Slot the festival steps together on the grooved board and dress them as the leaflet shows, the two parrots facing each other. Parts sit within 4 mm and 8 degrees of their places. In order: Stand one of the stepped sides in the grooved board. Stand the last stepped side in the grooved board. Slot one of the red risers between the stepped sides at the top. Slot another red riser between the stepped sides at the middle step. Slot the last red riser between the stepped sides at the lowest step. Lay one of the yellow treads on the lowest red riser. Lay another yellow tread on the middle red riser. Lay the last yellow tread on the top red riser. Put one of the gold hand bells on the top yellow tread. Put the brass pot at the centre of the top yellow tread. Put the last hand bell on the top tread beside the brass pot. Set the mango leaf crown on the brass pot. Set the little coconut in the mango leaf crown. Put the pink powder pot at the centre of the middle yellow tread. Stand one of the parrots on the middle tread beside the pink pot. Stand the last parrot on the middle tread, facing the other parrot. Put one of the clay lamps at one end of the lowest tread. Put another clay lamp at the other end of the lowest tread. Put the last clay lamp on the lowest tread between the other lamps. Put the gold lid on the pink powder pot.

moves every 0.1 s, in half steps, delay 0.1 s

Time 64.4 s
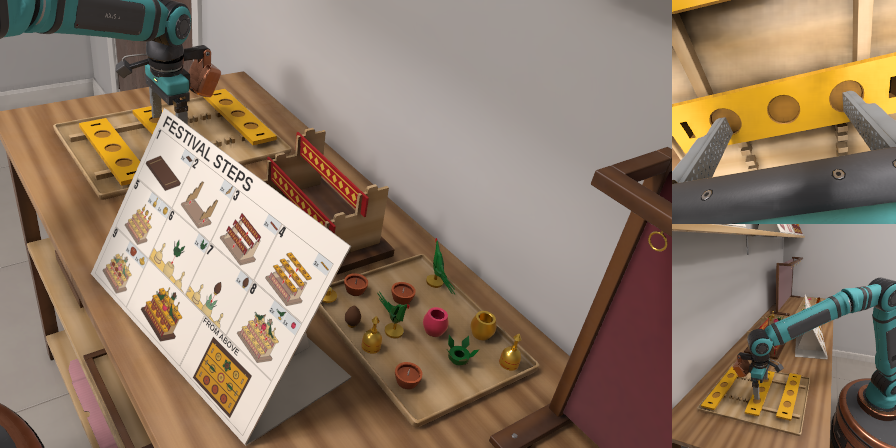C535 R427687586500600500441500581110

hold
hold
R498498499500500500460
R498498499500500500460
R498498499500500500490
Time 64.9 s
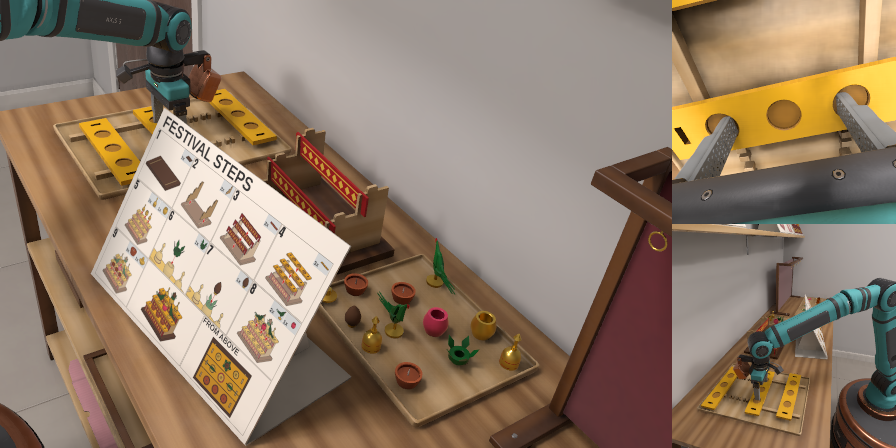C535 R428689586500600500441500581098

R498498499500500500490
R498496499500500500490
R500478497
R501452496
R520434473
R544434443500502500500
R567448415
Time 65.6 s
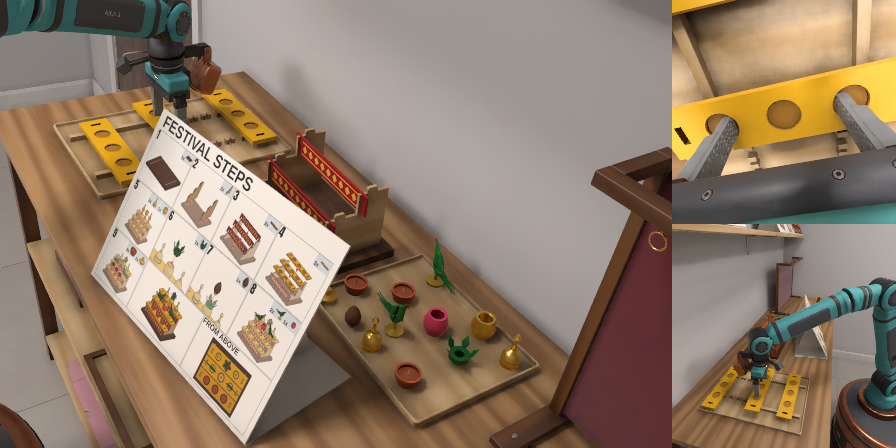C535 R428683585500600500441500580097

R577458402500504500500
R579468397
R583472395500504500500
R582472394
R584472395498504499500
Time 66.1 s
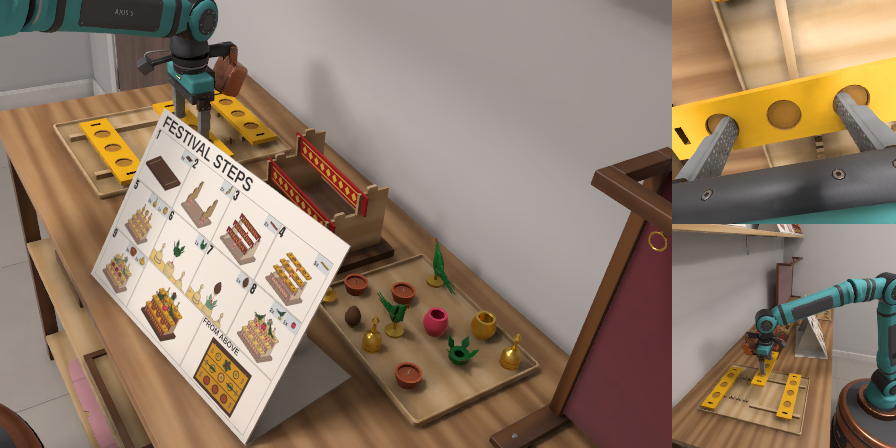C535 R445675565499600500442499582097

R582472396
R583472397
R582472396498502499500
R584472395
R583472395500504500500
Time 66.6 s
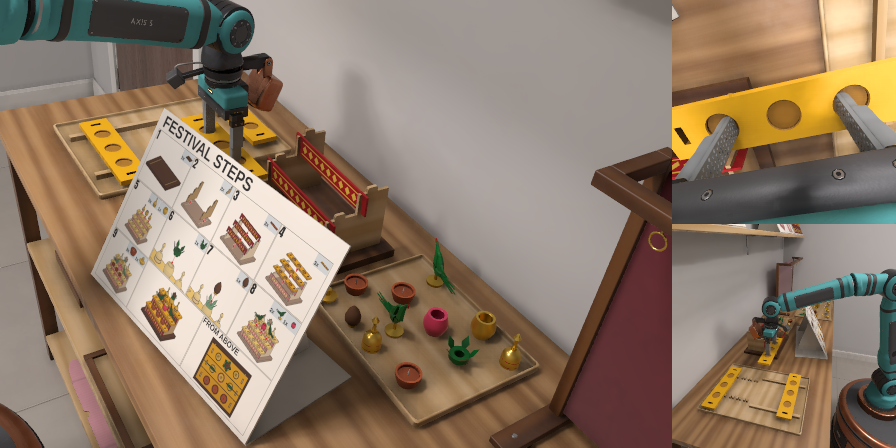C535 R463669543499600500444500583097

R582470396
R581472396499504497500
R582476396
R575500406498502499500
R563530419500502500500
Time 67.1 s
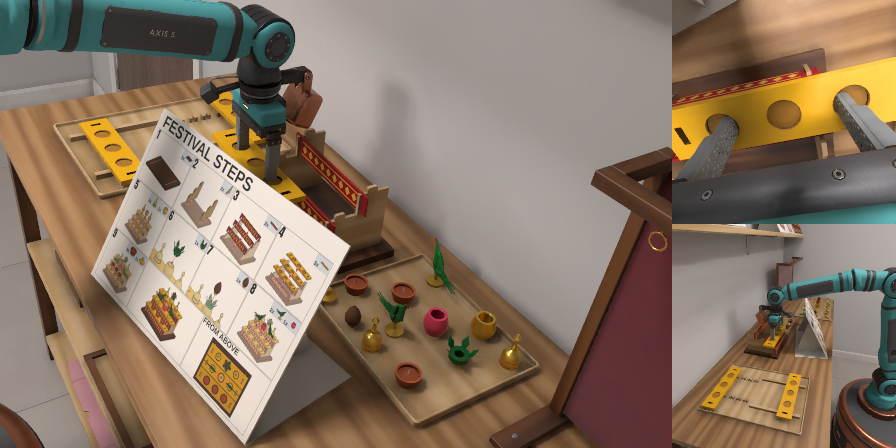C535 R483664518500600500446500584097

R542552446
R521554471
R506536490
R499518497
hold
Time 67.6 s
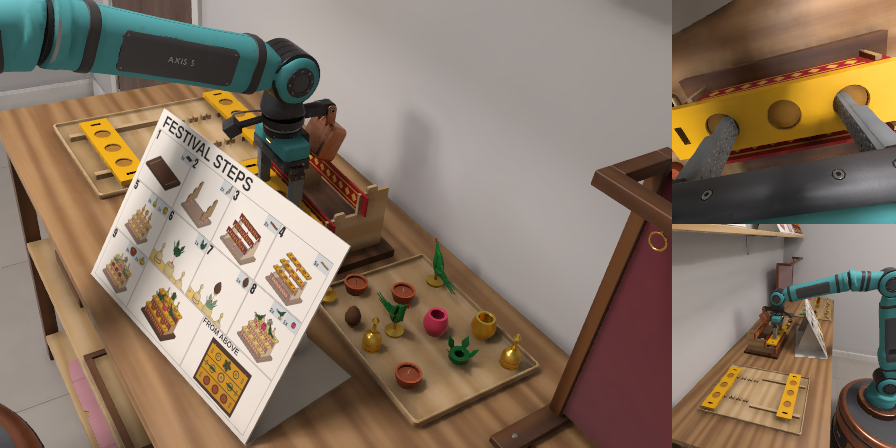C535 R490673509499600500447500585097

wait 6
R498496499
hold
hold
hold
R499498497
R499502497
R499506497
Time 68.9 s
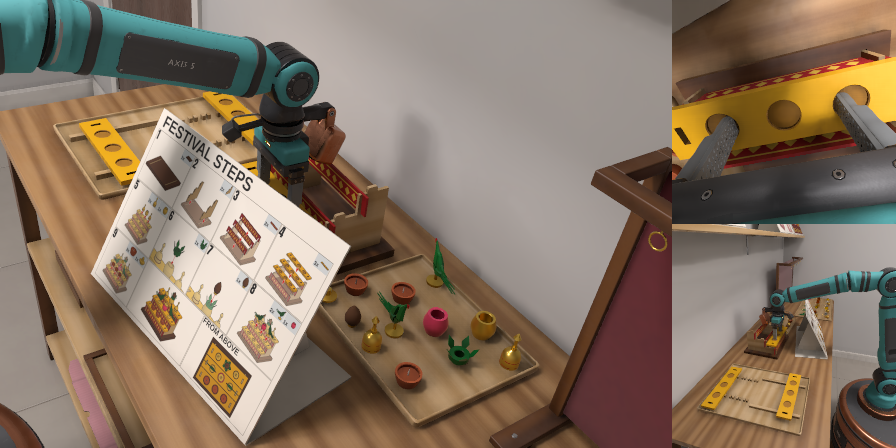C535 R490674509499600500447500585097

R499510497
R499510497499500497500
R499510497
R498508499
R498508499
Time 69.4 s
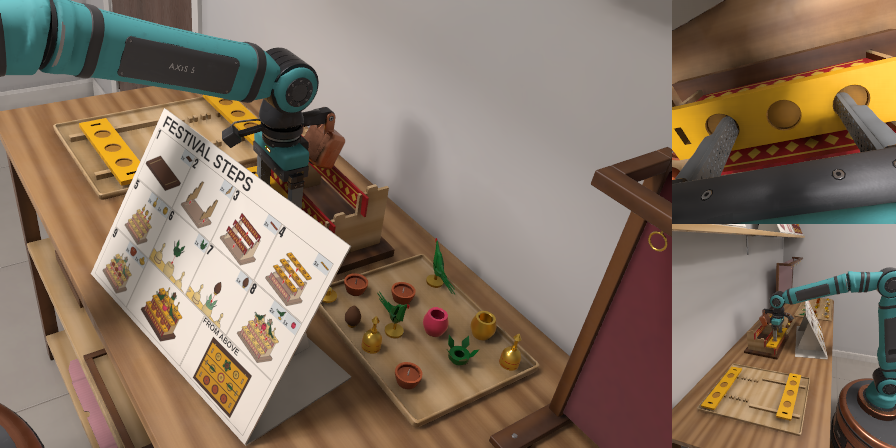C535 R490676509500600500447501585097

R498510499
R499510497
R499508497
R499504497
R499496497
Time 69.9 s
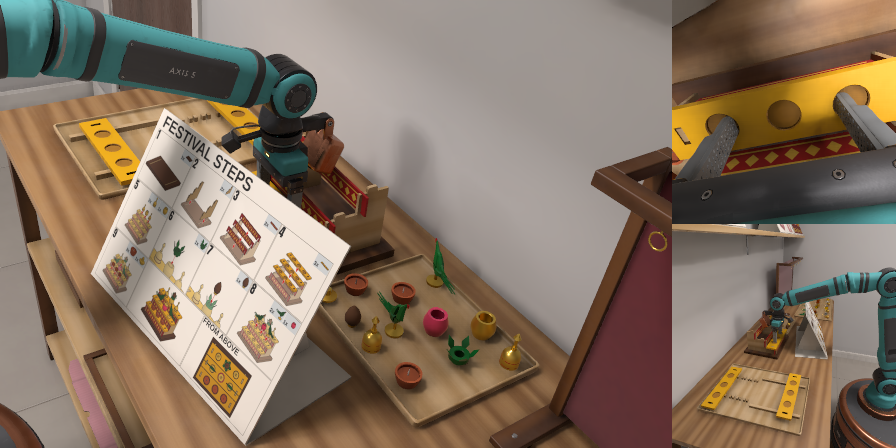C535 R490679509500600500447500585097

hold
hold
R498496499
hold
hold
R498498499500500500513
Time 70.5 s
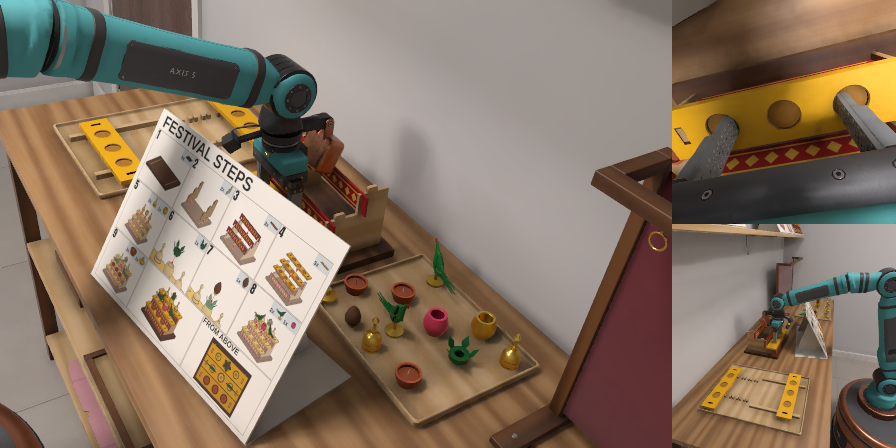C535 R490679509500600500447501585097

hold
hold
R499496497
R499494497
R499472497
R497446501
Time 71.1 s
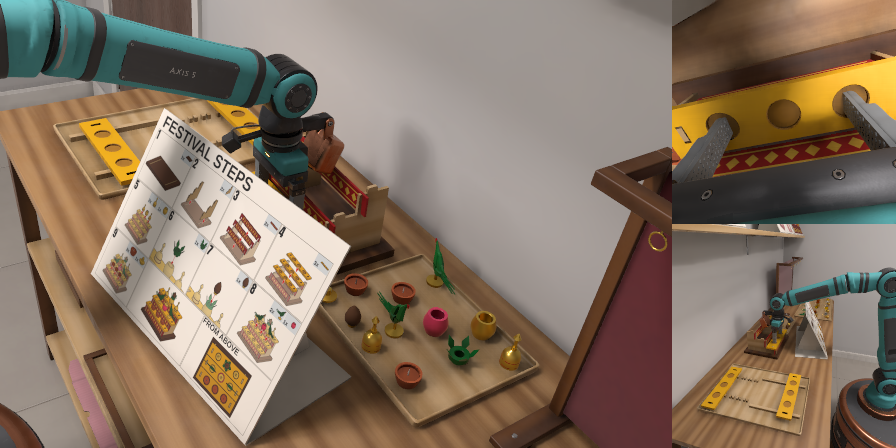C535 R490678509500600499447501585110

R492418516
R486406541
R478428573
R470460601
R463492619
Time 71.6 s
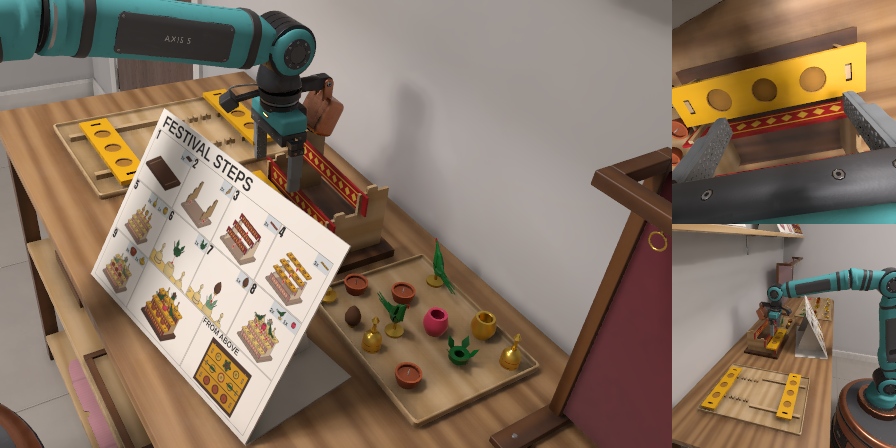C535 R488663517501600500447501585110

R462504625502498501500
R462508625
R463508623502498501500
R464508624
R464510624502498501500
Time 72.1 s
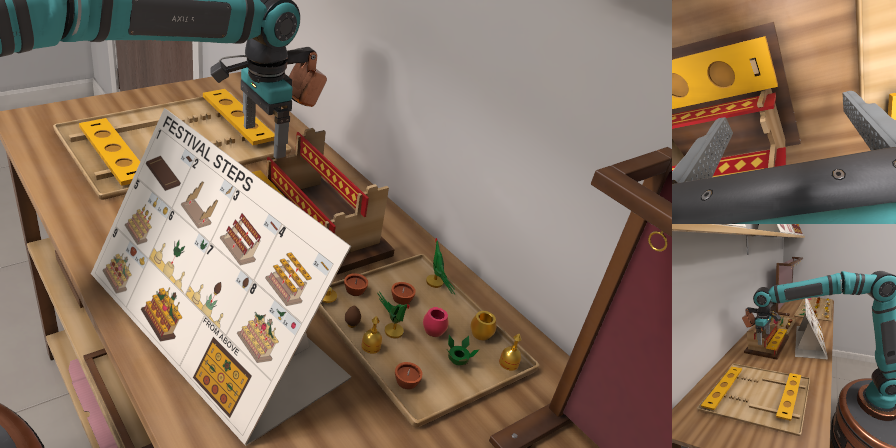C535 R480664545500600499446501584110

R463510624
R463508624
R463508624
R462508624
R462508624502498501500
